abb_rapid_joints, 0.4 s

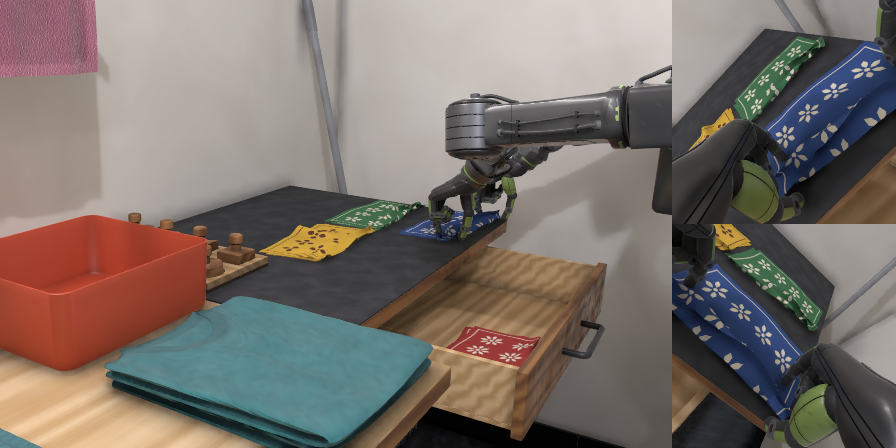R joints 56 65 -71 106 49 -51 41, 507 -296 779, 1 1 -100, 99 15 1, 26, tips 15 19 124, 15 75 125, 7 44 74, -10 40 66, -21 39 59. L joints 81 2 -102 81 -136 68 -96, 522 -97 778, 0 0 -100, -99 15 0, 26, tips 15 -18 124, 15 -75 125, 7 -43 74, -10 -40 66, -21 -39 60. Torso joints 343. Base. Camera -82 1258 1201, 53 -80 -27, -83 -56 2
T_ROB_R: MoveAbsJ [56.0,65.0,-71.3,106.3,49.1,-50.8,41.5], vmax, fine, tool0;
T_ROB_R: g_MoveTo 25.7;
T_ROB_R: Set_thumb [14.9,18.7,124.3];
T_ROB_R: Set_index [15.1,75.0,125.3];
T_ROB_R: Set_middle [6.6,43.9,74.0];
T_ROB_R: Set_ring [-9.7,40.5,65.9];
T_ROB_R: Set_little [-21.3,39.1,59.2];
T_ROB_L: MoveAbsJ [80.8,2.4,-102.2,81.2,-135.7,68.1,-96.0], vmax, fine, tool0;
T_ROB_L: g_MoveTo 25.7;
T_ROB_L: Set_thumb [15.1,-18.4,124.2];
T_ROB_L: Set_index [15.0,-74.9,124.9];
T_ROB_L: Set_middle [6.6,-43.4,73.9];
T_ROB_L: Set_ring [-9.8,-40.0,66.1];
T_ROB_L: Set_little [-21.0,-38.9,59.6];
Set_torso [342.7];
Set_base [0.0,0.0,0.0];

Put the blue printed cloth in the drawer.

T_ROB_R: MoveAbsJ [55.7,64.9,-71.3,106.1,48.9,-50.6,41.5], vmax, fine, tool0;
T_ROB_R: g_MoveTo 25.9;
T_ROB_R: Set_thumb [15.0,18.5,124.3];
T_ROB_R: Set_index [15.1,75.1,125.3];
T_ROB_R: Set_middle [6.5,43.1,73.6];
T_ROB_R: Set_ring [-9.7,40.5,66.1];
T_ROB_R: Set_little [-20.7,39.4,59.1];
T_ROB_L: MoveAbsJ [80.5,2.3,-102.3,80.8,-136.1,67.8,-95.9], vmax, fine, tool0;
T_ROB_L: g_MoveTo 25.9;
T_ROB_L: Set_thumb [15.2,-18.3,124.2];
T_ROB_L: Set_middle [6.6,-43.4,74.0];
T_ROB_L: Set_ring [-9.9,-40.0,66.4];
T_ROB_L: Set_little [-20.8,-39.5,59.5];
